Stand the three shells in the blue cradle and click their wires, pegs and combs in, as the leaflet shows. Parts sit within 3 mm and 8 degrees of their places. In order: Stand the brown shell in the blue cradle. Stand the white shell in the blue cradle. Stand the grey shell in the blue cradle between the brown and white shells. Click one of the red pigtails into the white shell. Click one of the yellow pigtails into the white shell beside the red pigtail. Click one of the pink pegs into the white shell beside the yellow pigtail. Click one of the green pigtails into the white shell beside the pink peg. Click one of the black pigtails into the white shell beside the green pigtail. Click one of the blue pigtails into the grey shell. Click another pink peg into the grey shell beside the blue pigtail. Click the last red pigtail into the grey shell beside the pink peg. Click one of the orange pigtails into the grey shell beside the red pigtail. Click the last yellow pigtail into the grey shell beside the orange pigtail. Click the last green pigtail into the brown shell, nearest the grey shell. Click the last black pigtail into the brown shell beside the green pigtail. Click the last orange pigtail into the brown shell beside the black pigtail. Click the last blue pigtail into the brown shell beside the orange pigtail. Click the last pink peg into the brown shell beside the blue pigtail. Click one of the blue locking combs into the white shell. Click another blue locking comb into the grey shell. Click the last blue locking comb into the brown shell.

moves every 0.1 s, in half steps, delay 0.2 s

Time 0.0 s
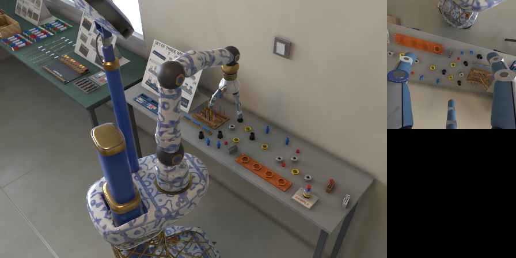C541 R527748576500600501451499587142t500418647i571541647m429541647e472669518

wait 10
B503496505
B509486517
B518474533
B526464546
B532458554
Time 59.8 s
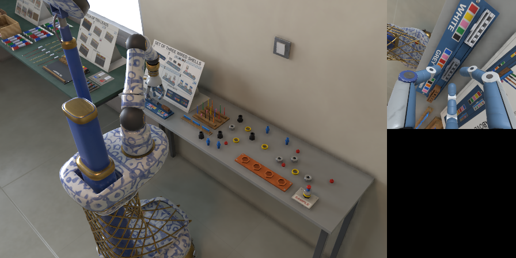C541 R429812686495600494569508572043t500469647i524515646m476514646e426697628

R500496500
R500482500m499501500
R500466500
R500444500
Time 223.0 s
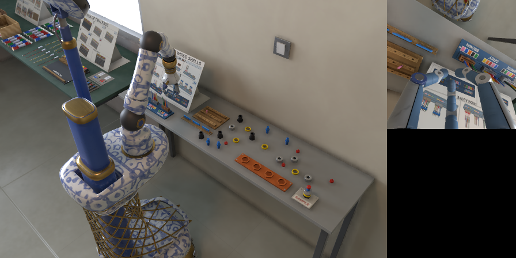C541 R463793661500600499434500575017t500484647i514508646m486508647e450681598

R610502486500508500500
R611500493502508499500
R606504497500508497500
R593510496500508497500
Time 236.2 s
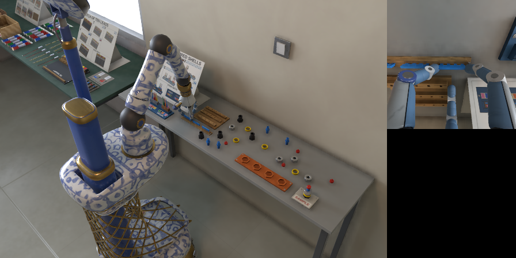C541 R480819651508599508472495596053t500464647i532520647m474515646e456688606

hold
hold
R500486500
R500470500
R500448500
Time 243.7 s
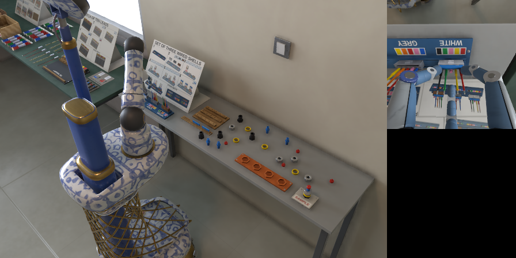C541 R413811703510599510474492596045t500470646i525514645m473516646e422702632

Ri504503503
Ri505503503
Ri505504504
R502512499t500497501
R502502499i506504504
R500488497t500490501i513508503m495503500
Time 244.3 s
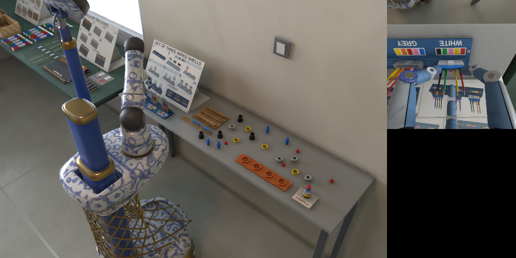C541 R412811703509599510474492596045t500469646i525514645m473516647e422702632

R499474496t500488500i517511502m492505500
R498466497t500492500i511507500
R498470497t500498500i502501499
R499480498t500501500i497498498
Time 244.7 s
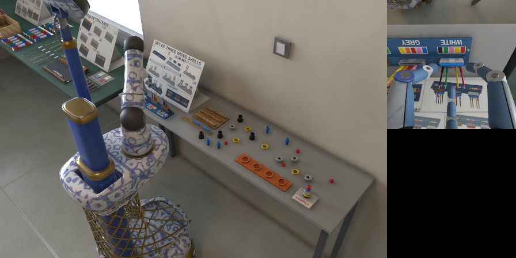C541 R412807702510599510474493596068t500458647i539523648m467520647e422700630

Ri496497499
hold
Ri499499500
hold
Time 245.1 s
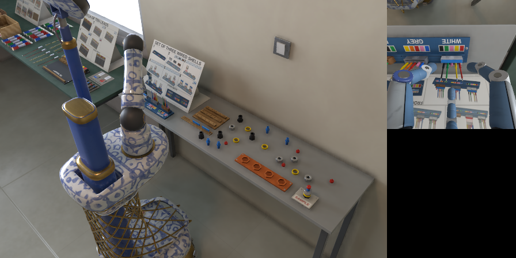C541 R412804702510599510474493596066t500459647i536521647m465521647e422698629

R500490500
R500472500
R511458491
R530448477
R551458458
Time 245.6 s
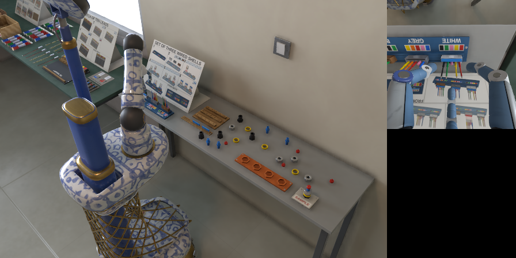C541 R412802702510599510474493596066t500459647i536521647m465521647e422697628

R572478442498500501500
R583494434
R588500430
R588500430498498501500
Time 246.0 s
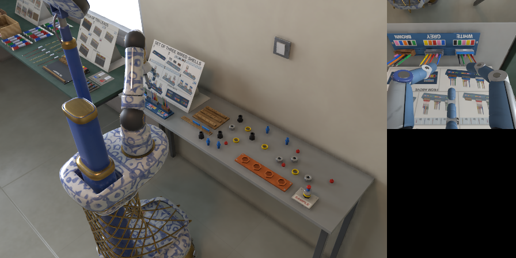C541 R425793692510599510474493596066t500459647i536521647m465521647e429687616

R586500431
R588500430497500500500
R586498431
R588500430497500500500
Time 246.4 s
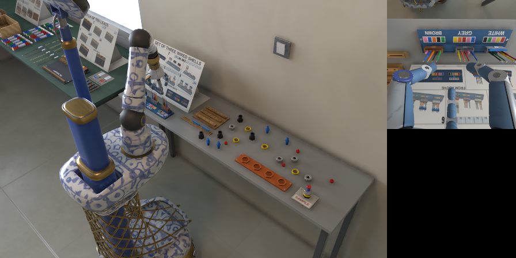C541 R444794677509599510473492596066t500459647i536521647m465521647e436680606

R588500430
R586500431498500501500
R586500431
R586500431497500500500
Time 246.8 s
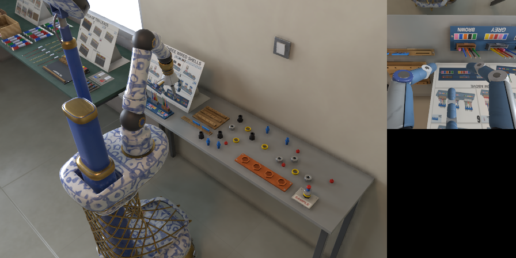C541 R463793662509599510473493596066t500459647i536521647m465521647e442677596

R586498431497500500500
R582506437
R573518441498500501500
R556536455
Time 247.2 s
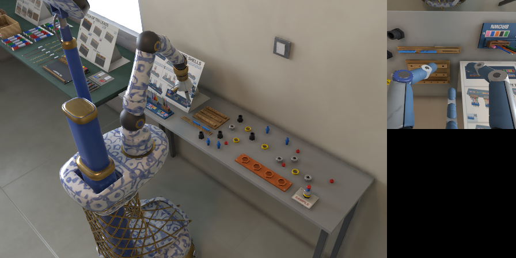C541 R479793649508599509473494596066t500459647i536521647m465521647e446676590

R533554474
R514558489
R503550498
R499532498
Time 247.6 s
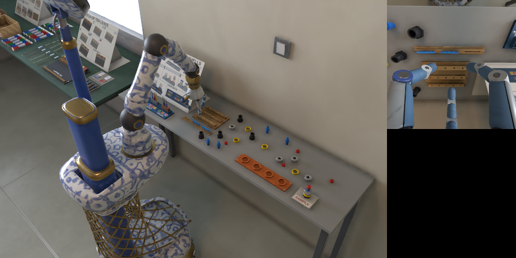C541 R492801639507599508472494596066t500459647i536521647m465521647e454679590

hold
hold
hold
hold
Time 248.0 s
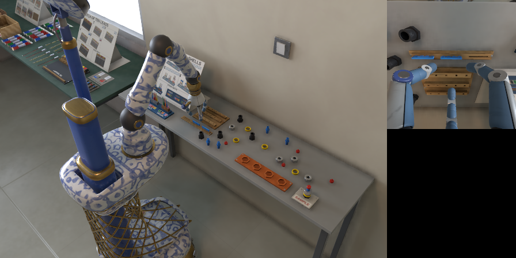C541 R492808639508599508473494596066t500459647i536521647m465521647e458682593

hold
R501514502
R501528502
R500534500
R500534500
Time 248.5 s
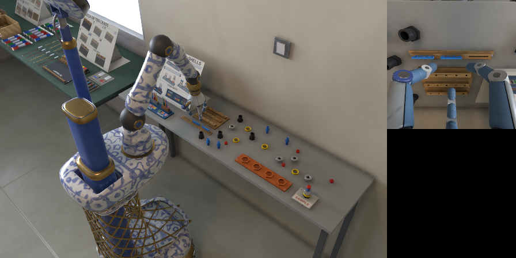C541 R492810639508599508473494596066t500459647i536521647m465521647e459684595

R500532500
R500526500
R500514500
hold
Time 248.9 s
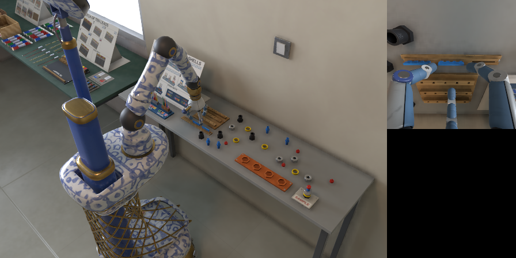C541 R492818639508599508473494596066t500459647i536521647m465521647e462687599

hold
Rt500503500i497498500m502498500
Rt500509500i492496500m507495500
Rt500512500i489494500m510494500
Rt500502499i497498499m502499499
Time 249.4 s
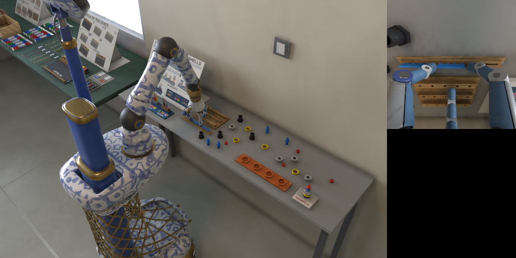C541 R492819639508599508473494596066t500459647i535520647m465521647e462687599

Rt500503498i496496498m503499499
hold
Rt500508499i493493498m505497499
Rt500508499
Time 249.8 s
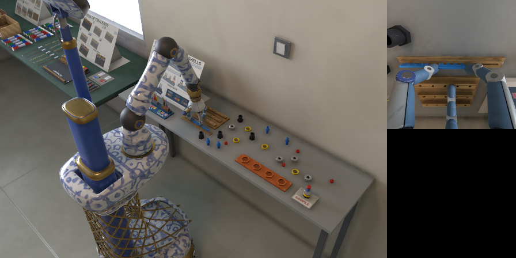C541 R492819639508599508473494596055t500463647i531519647m471517646e462687599

hold
hold
hold
R500484500
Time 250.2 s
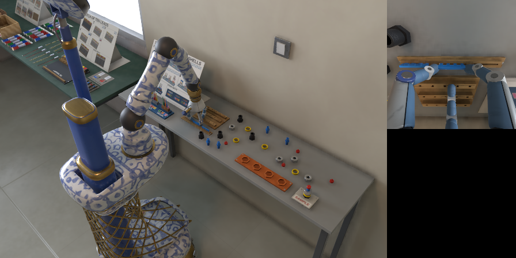C541 R492819639508599508473494596051t500464647i531519647m476514645e462687599

R500466500
R500444500
R498430501
R494420505
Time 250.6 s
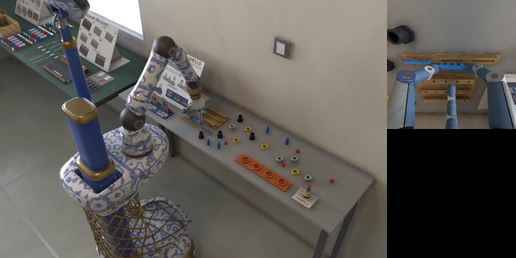C541 R492812639508599508472494596051t500464647i530520647m476514645e459684595

R484418512
R459438532
R432464550i495491498
R416484562499500498500
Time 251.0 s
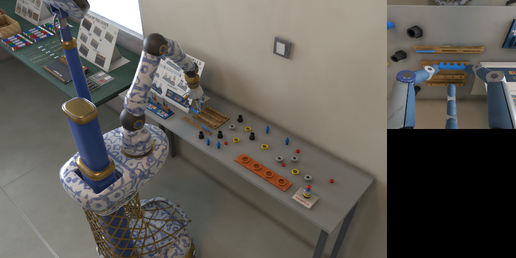C541 R490797641508599509473494596051t500464647i530520647m476514645e452678589

R412494565
R410500570
R410500570
R410500567
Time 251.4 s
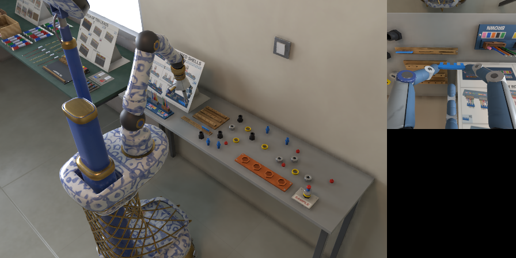C541 R471794654509599508473495596051t500464647i531519647m476514645e444676593

R408500568500500500500
R410500567
R412500565
R410500567
